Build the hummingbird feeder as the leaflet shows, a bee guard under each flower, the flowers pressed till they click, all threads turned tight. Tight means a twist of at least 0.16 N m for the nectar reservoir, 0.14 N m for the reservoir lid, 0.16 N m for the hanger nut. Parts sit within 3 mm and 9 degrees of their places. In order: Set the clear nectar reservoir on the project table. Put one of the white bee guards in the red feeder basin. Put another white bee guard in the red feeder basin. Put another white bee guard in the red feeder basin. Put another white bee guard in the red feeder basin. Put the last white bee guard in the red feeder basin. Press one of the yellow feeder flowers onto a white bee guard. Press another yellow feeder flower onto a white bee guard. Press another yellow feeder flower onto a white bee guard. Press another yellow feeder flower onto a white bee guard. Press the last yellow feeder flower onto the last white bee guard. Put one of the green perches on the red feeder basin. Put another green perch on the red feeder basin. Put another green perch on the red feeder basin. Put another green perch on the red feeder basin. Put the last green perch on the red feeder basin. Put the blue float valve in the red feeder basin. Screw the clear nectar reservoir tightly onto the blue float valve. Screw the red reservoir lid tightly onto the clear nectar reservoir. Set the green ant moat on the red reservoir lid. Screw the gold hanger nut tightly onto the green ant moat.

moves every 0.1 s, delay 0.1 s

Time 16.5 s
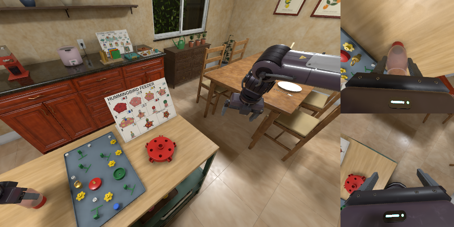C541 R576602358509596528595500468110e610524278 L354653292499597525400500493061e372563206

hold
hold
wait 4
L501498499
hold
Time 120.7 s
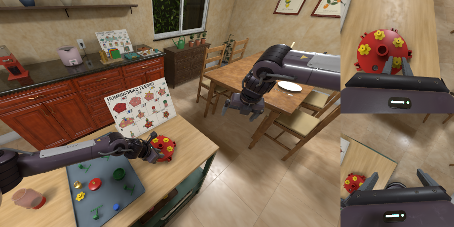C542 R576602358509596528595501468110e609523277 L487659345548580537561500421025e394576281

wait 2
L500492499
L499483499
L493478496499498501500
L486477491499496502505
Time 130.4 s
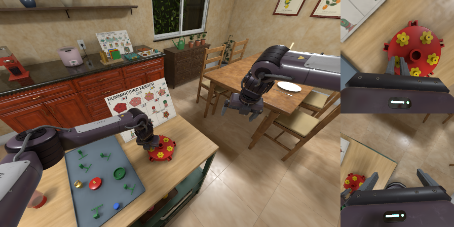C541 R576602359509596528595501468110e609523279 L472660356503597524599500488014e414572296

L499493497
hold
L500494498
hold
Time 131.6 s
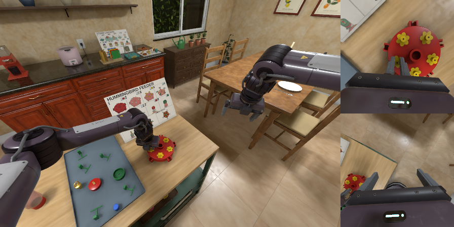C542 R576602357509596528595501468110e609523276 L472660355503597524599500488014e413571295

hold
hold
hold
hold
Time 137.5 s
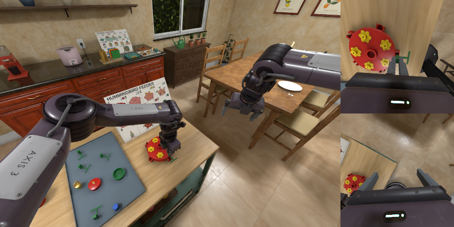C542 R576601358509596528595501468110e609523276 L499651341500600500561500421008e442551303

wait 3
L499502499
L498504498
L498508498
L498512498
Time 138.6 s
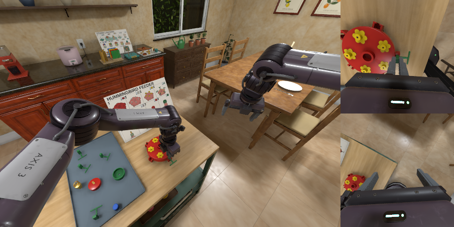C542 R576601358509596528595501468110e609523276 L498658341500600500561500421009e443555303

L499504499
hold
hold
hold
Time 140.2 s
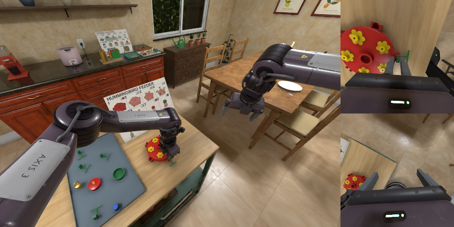C542 R576601357509596528595501468110e609523276 L498659341500600500561500420017e443556303

L484477499501500500505
L471484499500501500500
L458494500500502500500
L447499501500503500500
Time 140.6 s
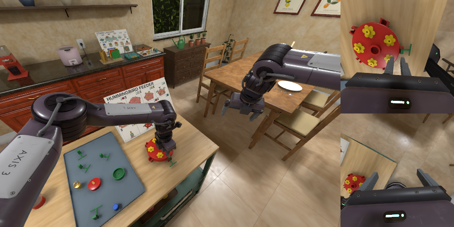C542 R576601358509596528595501468110e609523276 L491650341500600501560500420017e434550302

L440499502500503500500e460490490
L438499501500503500500
L439499501500503500500
L439500501500503500500
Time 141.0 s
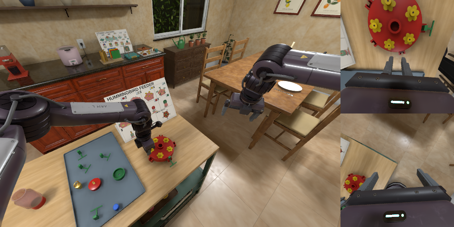C542 R576601358509596528595501468110e609523276 L466651342500600501556501417022e416546298

L439500501500502500500
L439500501500502500500
L439499502500503500500
L439499501500503500500e478504484
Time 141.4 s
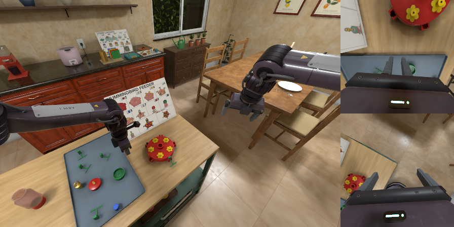C542 R576602358509596528595501468110e609523276 L439651344500600501553501415022e401545289

L440499501500503501500e479510484
L445501501500502501500e485512488
L454503501500502500500e489508491
L468505500
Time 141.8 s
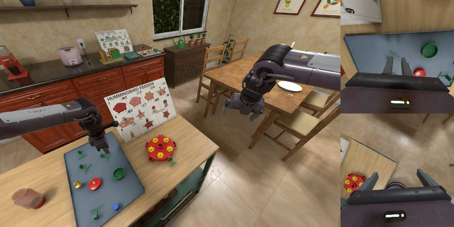C542 R576601358509596528595501468110e610523276 L413651345500600501549500413022e391547281

L481508499
L492507499500501501500
L498504500
L501502499500500500500
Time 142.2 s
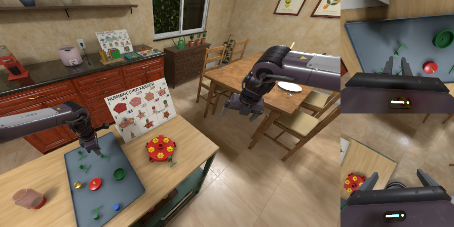C542 R576602358509596528595500468110e610524277 L403655345500600500548500412022e389550280

hold
hold
hold
hold
hold
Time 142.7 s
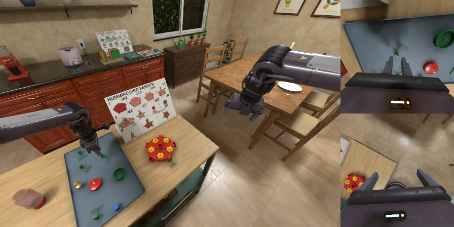C542 R576602358509596528595501468110e610524276 L403655345500600500548500412022e389550280

hold
L501499499
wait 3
L500495499
L500492499500499500500
L500494499500495500500
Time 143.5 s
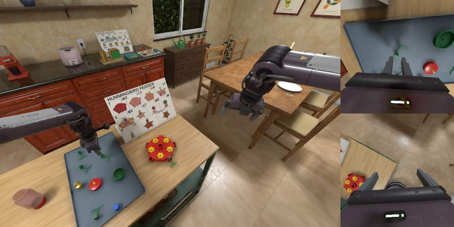C542 R576602358509596528595501468110e610524276 L404655345500600500548500412022e389550280

L500498499500490500500
L500499499500480500500
L499499499500470500500
L499500499500463500500
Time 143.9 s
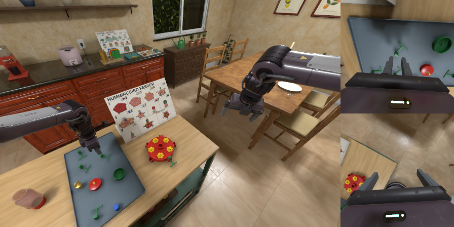C542 R576602358509596528595501468110e610524277 L404653345500600500562500422022e388550280

L499500500500460500500
L499500500500462500500
L500500500500467500500
L500502499500476500500
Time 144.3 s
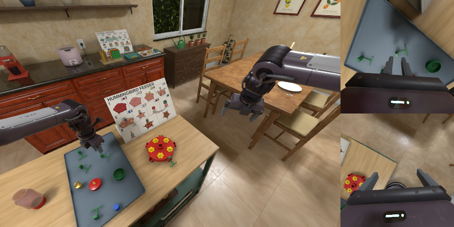C542 R576602358509596528595501468110e610524277 L403654346500600500595500469022e388554279

L500504499500486500500
L500503498500493500500
L500501499
L500500499
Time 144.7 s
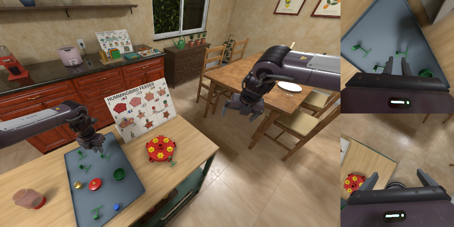C542 R576602358509596528595501468110e610524277 L403655346500600500600500494022e388556279

hold
hold
L500502499
L500504499500499500500
L500508499500498500500
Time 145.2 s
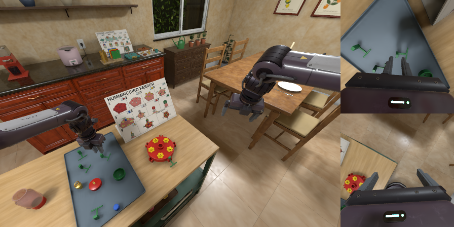C542 R576602358509596528595501468110e610524277 L403656346500600500600500494022e388556279

L499511499
L499513499501499501500
L500512498501499501485
L500508499500500500500
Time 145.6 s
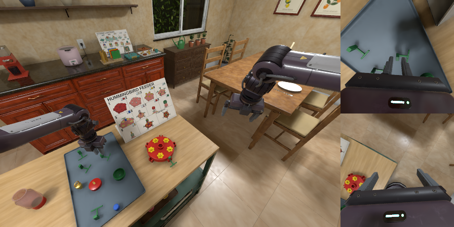C542 R576602358509596528595501468110e610524276 L403661346500600500600500496022e389559280

L500505499
hold
hold
hold
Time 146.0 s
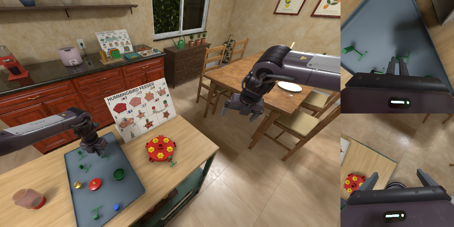C542 R576602358509596528595501468110e610524276 L403664346500600500600500496009e390560281

hold
L500499499500500500497
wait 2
L500492498
L501482498
L505471498501504499500e497483499
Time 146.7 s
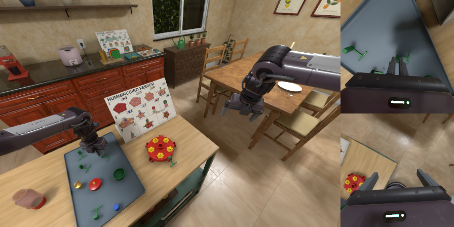C542 R576602358509596528595501468110e610523276 L403662346500600500600500496009e389559280

Re497501503 L512464498500510499500e499481499
L521471497500518500500e503485503
L531484496500526501500
L539493497500533500500
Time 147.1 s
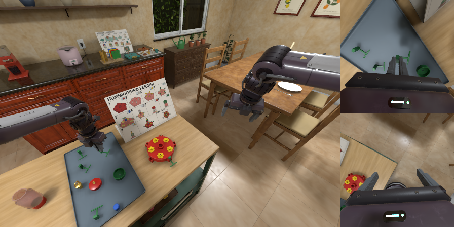C542 R576602357509596528595500468110e610523277 L408649345500600500598500481009e388552279

L543499496500538500500
L545499495500539500500
L545499494500539500500
L546499495500539500500
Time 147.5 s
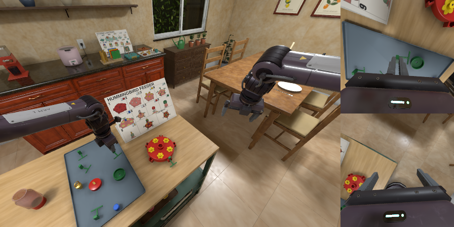C542 R576602358509596528595500468110e610523276 L426648344500600500573500432009e393549284

L546499496500539500500
L545499495500539500500
L544500495500539500500e530491517
L544499495500539500500e531492516
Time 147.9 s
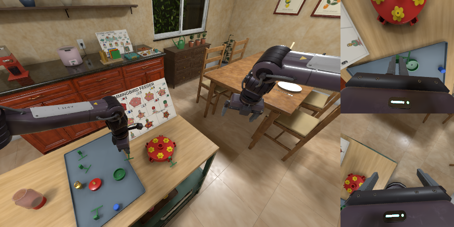C542 R576602358509596528595501468110e609523277 L447648342500600500521500402009e402547291

L544498495500538500500e532495515
L540500496500535499500
L533503496500530499500
L522506497500521500500
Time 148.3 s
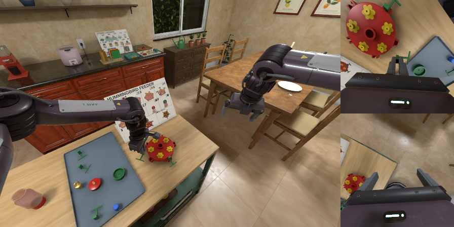C542 R576602358509596528595501468110e609523276 L466648341500600500463500407009e415543297

L513508498500512500500
L505507498500505499500
L501504499
L499502499501500500500
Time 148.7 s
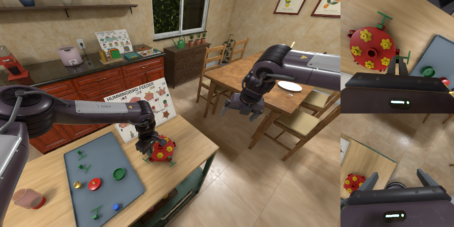C542 R576602358509596528595501468110e609523276 L473651340500600500444500417009e421544299

hold
hold
hold
hold
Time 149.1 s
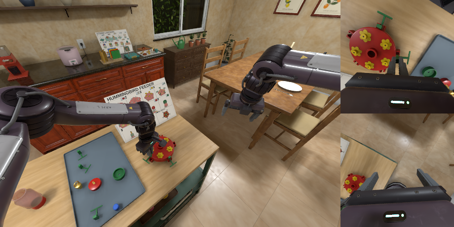C542 R576602358509596528595501468110e609523276 L473651340500600501444501417009e422545299

hold
L498499499
L497499499
hold
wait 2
